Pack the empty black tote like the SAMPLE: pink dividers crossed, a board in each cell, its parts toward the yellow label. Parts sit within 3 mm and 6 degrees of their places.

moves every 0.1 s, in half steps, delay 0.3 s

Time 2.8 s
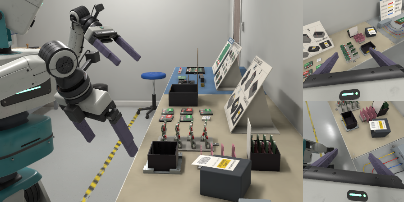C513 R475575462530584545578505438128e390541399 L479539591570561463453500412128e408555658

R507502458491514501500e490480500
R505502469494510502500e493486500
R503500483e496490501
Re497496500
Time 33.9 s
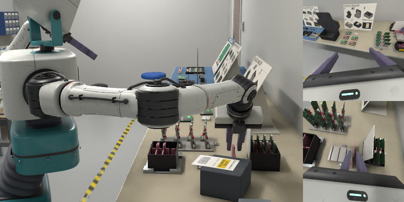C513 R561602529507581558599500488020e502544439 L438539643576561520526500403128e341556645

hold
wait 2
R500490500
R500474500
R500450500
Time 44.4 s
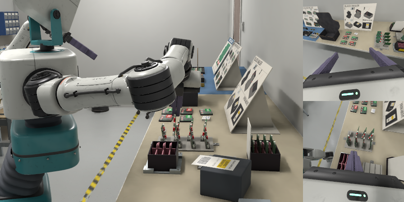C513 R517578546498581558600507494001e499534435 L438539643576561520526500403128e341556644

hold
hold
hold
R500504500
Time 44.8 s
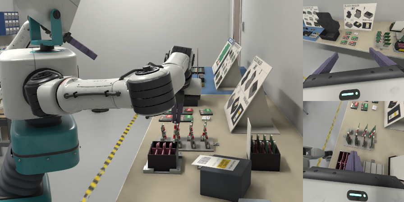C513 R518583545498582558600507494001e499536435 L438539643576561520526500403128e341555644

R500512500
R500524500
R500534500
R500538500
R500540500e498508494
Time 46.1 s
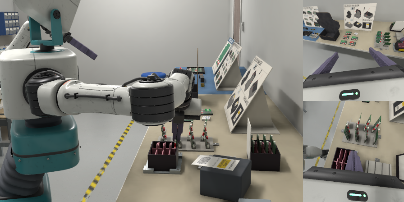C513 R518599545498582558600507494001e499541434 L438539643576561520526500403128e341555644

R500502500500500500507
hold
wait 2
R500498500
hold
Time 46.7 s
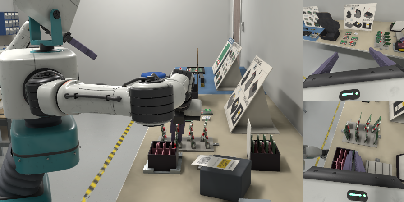C513 R518599545498582558600507494011e499541434 L438539643576561520526500403128e341555644

hold
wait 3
R500492500
R500482500500500500513
R501464502
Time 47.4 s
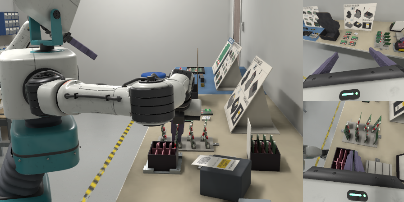C513 R518599545498582558600507494007e499541434 L438539643576561520526500403128e341555644

R502452506499500498500
R495460521494500495500
R483476539487502492500
R474490560482504488500e534452583
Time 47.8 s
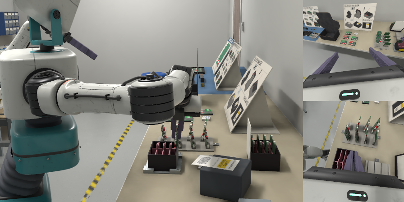C513 R518594545498582558600507494007e499540434 L438539643576561520526500403128e341555644

R467498575477504485500e537444611
R465500579474506484500e529440631
R467500577474508484500e515442639
R470500565481506487500
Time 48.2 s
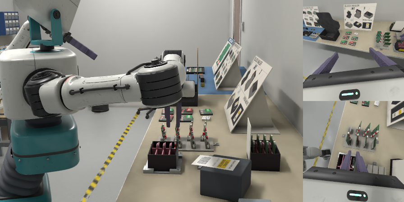C513 R515588554504586550600500492020e504532445 L438539643576561520526500403128e341555644

R476502549486504490500
R488510525491502494500
R495518511
R500516503
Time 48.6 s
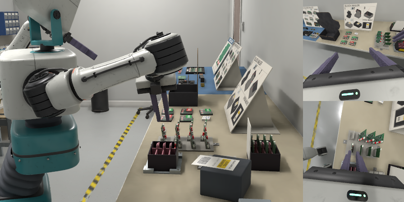C513 R507588570516593533599487489020e508520474 L438539644576561520526500403128e341555644

R500510500
R500506500
hold
hold
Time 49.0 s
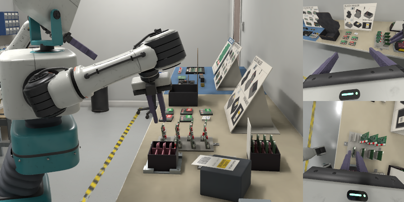C513 R506591574519594529598484488020e508520481 L438539643576561520526500403128e341555644

hold
R500504500
R502510499
R504522499
R504528499
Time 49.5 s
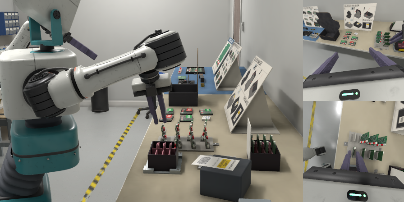C513 R506592574519594529598484488020e508520481 L438539643576561520526500403128e341556644

R504524499
R503514500
hold
R500502500
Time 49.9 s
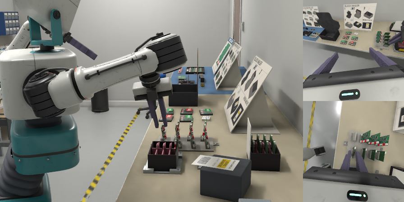C513 R506596574519594529598484488020e509522481 L438539643576561520526500403128e341556644

R500500500500500500480
hold
hold
hold
hold
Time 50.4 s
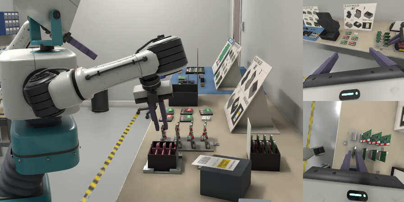C513 R507598574519594529598484488020e509523481 L438539643576561520526500403128e341556644

hold
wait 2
R497488500
R496474501
R491448501
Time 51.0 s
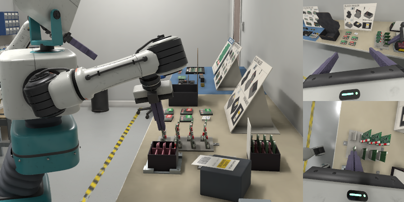C513 R507598574519594529598484488001e509523481 L438539643576561520526500403128e341556644

R488424501
R488420501500502500500e484456499
R492432499500508500500
R502460489498524501500
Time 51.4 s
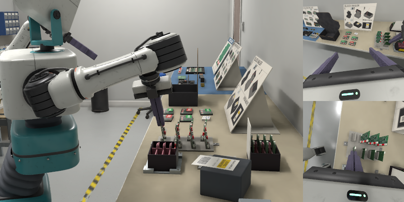C513 R506592574519594529598484488001e508521481 L439539643576561520526500403128e341556644

R514484478498542501500
R522496469501558502500
R525498463501568502500
R527500462501572502500
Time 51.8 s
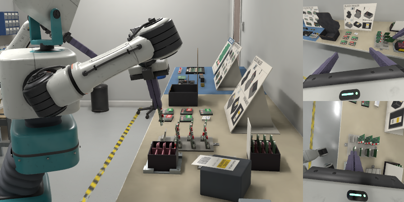C513 R504578573521594527597484480001e505512481 L438539643576561520526500403128e341555644

R525500463501574502500
R524500461500574500500e485478513
R521500461500574500500e486480515
R519500462501574502500e488484514
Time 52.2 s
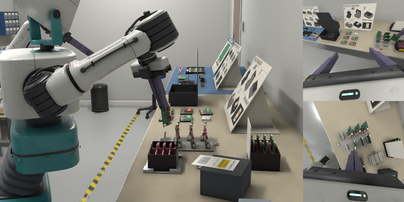C513 R509577565530594515576486436001e503508481 L438539643576561520526500403128e341555644

R518502463503572500500
R516500464502572499500
R512498465502574499500
R509500464502574499500
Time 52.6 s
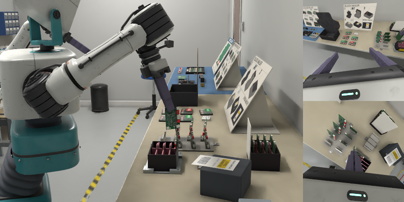C513 R514577557533594498529487405001e500504484 L438539643576561520526500403128e341555644

R508500463502572499500
R505500465502572499500
R502500464502572499500
R499500464500572500500
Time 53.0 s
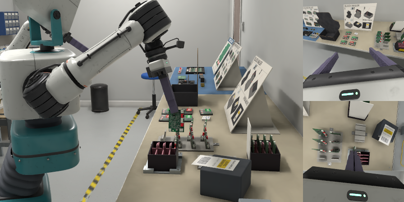C513 R517577549527594482474489404001e498503486 L438539643576561520526500403128e341555644

R499500464502572499500
R497500465500574497500
R495500465500574497500e498492487
R493500466499572498500
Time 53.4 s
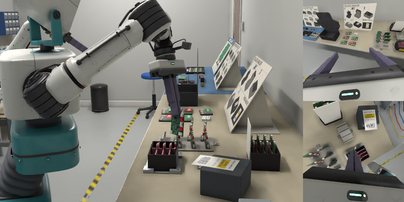C513 R518577541514595471427490432001e498502486 L438539643576561520526500403128e341556644

R491500467499570498500
R493502473500560500500
R495504479502546499500
R496518488499526498500
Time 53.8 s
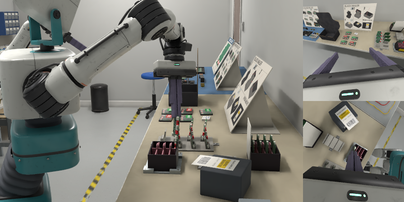C513 R517577533499595468402492482001e498501483 L438539643576561520526500403128e341555644

R498530497e501502502
R500530500500502500500e499500506
R500520500e500500503
R500510500e501500502
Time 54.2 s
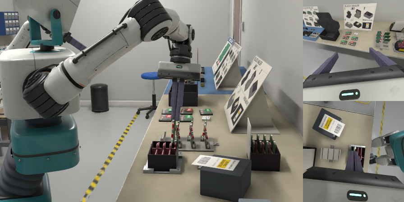C513 R516579528488595470402493517001e499502478 L438539643576561520526500403128e341555644

hold
hold
hold
R500504500
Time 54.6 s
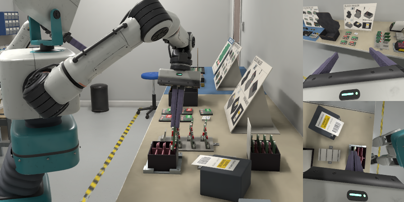C513 R516584528488595470402493518001e499502479 L438539643576561520526500403128e341555644

R500512500
R500524500
R500534500e501504509
R500538500e501504512
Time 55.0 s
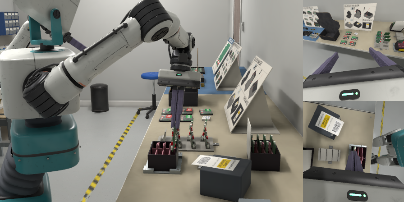C513 R516585528488595471402493518001e499502479 L438539643576561520526500403128e341555644

R500538500e503506510
R500540500e504508509
R500536500e504506509
R500526500e503504508
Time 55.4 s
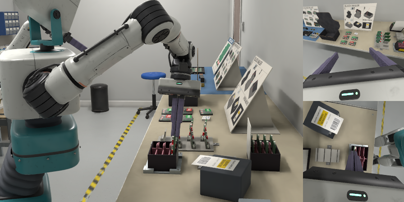C513 R516592528488595470402493518001e500503481 L438539643576561520526500403128e341555644

R500516500e501504504
Re501502502
hold
hold
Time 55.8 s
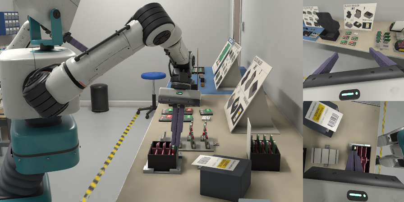C513 R516599528488595470402493518001e500505483 L438539643576561520526500403128e341555644

hold
R500500500500500500510
R500500500500500500507
hold
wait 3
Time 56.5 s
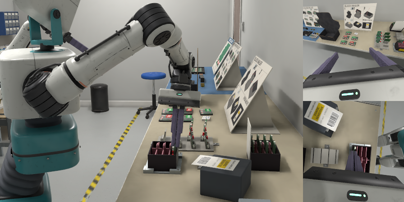C513 R516599528488595470402493518001e501505483 L438539643576561520526500403128e341555644

hold
hold
R500500500500500500493
hold
hold
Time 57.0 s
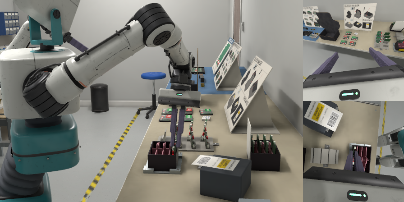C513 R516599528488595470402493518007e501505483 L438539643576561520526500403128e341555644

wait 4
R500500500500500497500e492490506
Re490488507
R500498500
hold
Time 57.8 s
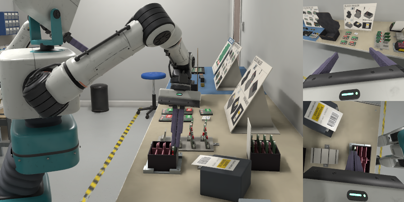C513 R516599528488595470402493518001e501505483 L438539643576561520526500403128e341555644

R500502500
hold
R502502499500500503500
hold
hold
